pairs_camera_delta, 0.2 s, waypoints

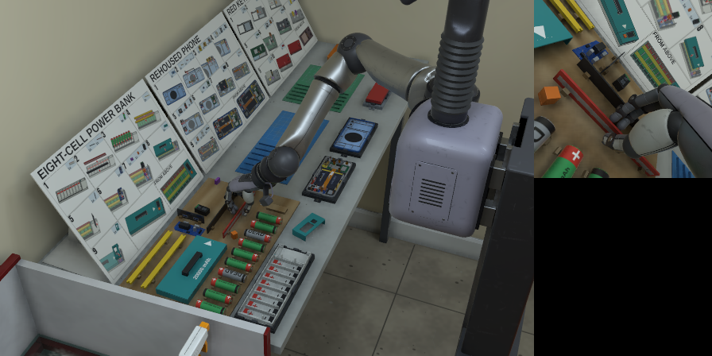R -67 77 1617, -6 77 63, -91 -30 28, 14, tips 13 26 105, 20 52 106, 5 53 106, -9 34 55. Base. Camera 1065, -1 -79 -61

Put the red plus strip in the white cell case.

position x=+0 y=+0 z=+0 grip=-10 thumb thumb_x=+0 thumb_y=+6 thumb_z=+0 index index_x=+0 index_y=-7 index_z=+0 middle middle_x=+0 middle_y=-6 middle_z=+0 ring ring_x=+0 ring_y=+0 ring_z=+0 | base forward=+0 left=+0 turn_left=+0.0
